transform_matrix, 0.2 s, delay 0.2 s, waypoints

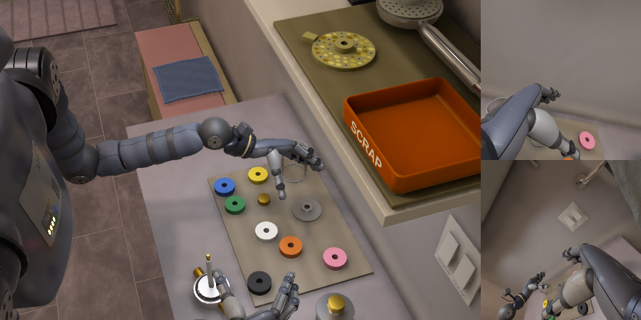R 428 -85 348, 9 99 -14, 99 -11 -12, 96, tips 15 -12 123, 21 106 124, 4 106 125, -13 107 122, -28 104 102. L 572 265 182, 48 -59 -65, -81 -58 -8, 96, tips 15 12 123, 21 -106 124, 4 -106 125, -13 -107 122, -28 -104 102. Camera 379 -590 1140, 5 70 -72, 100 -9 -2
right matrix: 0.135 0.987 0.089 0.428 0.125 -0.106 0.986 -0.085 0.983 -0.122 -0.138 0.348; gripper: 0.096; thumb: 0.015 -0.012 0.123; index: 0.021 0.106 0.124; middle: 0.004 0.106 0.125; ring: -0.013 0.107 0.122; little: -0.028 0.104 0.102
left matrix: 0.323 -0.813 0.485 0.572 -0.567 -0.577 -0.589 0.265 0.758 -0.085 -0.647 0.182; gripper: 0.096; thumb: 0.015 0.012 0.123; index: 0.021 -0.106 0.124; middle: 0.004 -0.106 0.125; ring: -0.013 -0.107 0.122; little: -0.028 -0.104 0.102

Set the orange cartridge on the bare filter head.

right matrix: 0.135 0.987 0.088 0.428 0.125 -0.105 0.987 -0.085 0.983 -0.122 -0.138 0.348
left matrix: 0.119 -0.986 0.119 0.536 -0.740 -0.168 -0.651 0.230 0.662 -0.011 -0.749 0.101
